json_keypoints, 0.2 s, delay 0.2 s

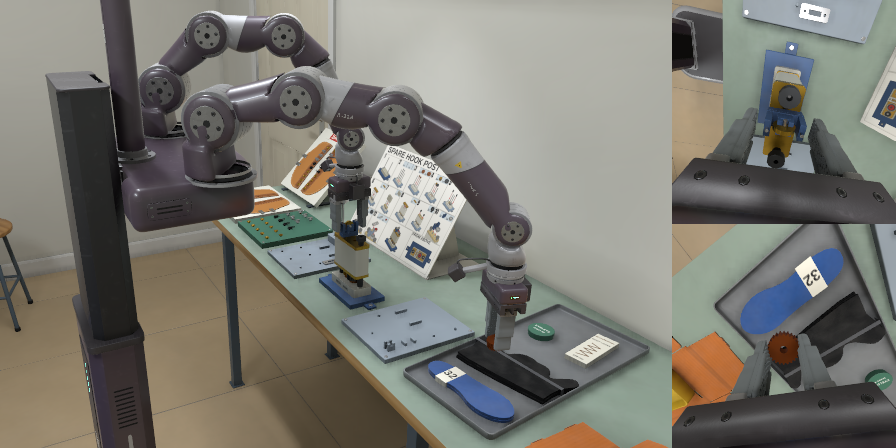R 467 -515 133, 0 1 -100, 34 94 1, 34. L 444 6 182, 0 0 -100, 100 0 0, 62. Base. Camera -273 -1250 742, 44 82 -36, 88 -47 1
{"right": {"points": [466.7, -515.6, 252.8, 457.3, -540.3, 132.7, 475.8, -489.4, 132.9]}, "left": {"points": [444.3, 6.2, 301.9, 485.4, 6.3, 181.9, 403.2, 6.3, 181.9]}, "base": [0.0, 0.0, 0.000]}

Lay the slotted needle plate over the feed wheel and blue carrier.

{"right": {"points": [466.5, -515.5, 253.2, 462.9, -524.2, 133.1, 469.8, -505.3, 133.2]}, "left": {"points": [450.2, 33.3, 347.2, 489.6, 45.4, 227.2, 410.9, 21.5, 227.2]}, "base": [0.0, 0.1, 0.000]}
